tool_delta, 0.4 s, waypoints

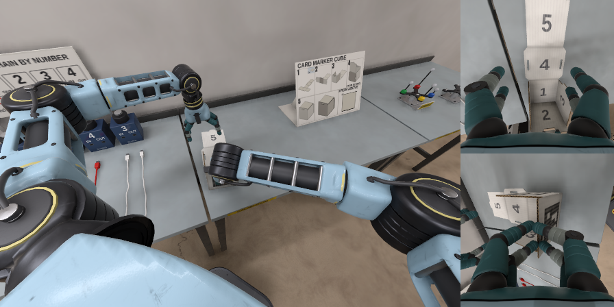R -28 472 325, -10 86 51, 16 52 -84, 0, tips 19 -11 131, 19 0 124, -19 10 130, -19 -6 130. L -102 459 493, 10 99 9, 97 -11 19, 100, tips 18 59 131, 19 -58 131, -19 -58 131, -19 58 131. Base. Head 30 50. Camera 601, 0 77 64, 100 0 0

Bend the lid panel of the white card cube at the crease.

R500502504500500500503t500502499i500511505m500500500r500501500 L582532532512523501501t500500500i500499500m500499500r500501500 B500500500 E500500
